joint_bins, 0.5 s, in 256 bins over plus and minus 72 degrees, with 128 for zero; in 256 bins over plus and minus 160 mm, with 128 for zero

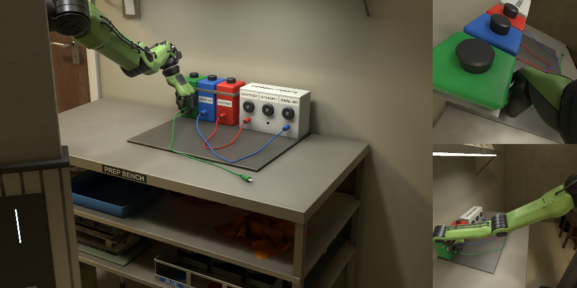R joints 44 34 40 -95 122, 515 -561 56, 27 2 -96, -79 -56 -24, 22, tips 16 27 125, 30 64 125, 5 65 125, -10 42 57. Torso joints 735. Base. Camera -1429 -130 654, 90 -26 -35, -28 -96 0

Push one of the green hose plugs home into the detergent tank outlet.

125 128 133 127 123 63 127 128 128 124 127 128 129 127 128 128 127 133 128 128 128 128
